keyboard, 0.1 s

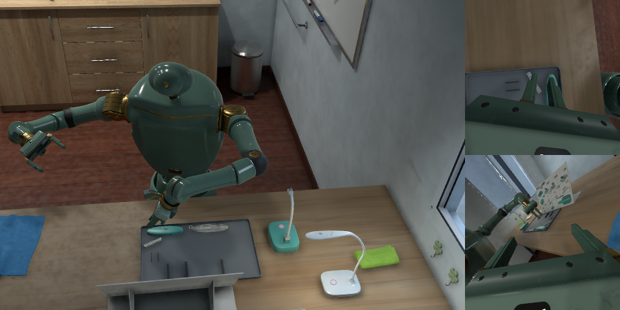R -633 1301 1527, 78 7 -62, -59 40 -70, 110. L -227 1387 1292, -50 86 7, 15 1 99, 21. Base. Camera 1494, 3 63 77, 100 -5 0

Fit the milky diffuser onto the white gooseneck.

B -6 -1 1.4
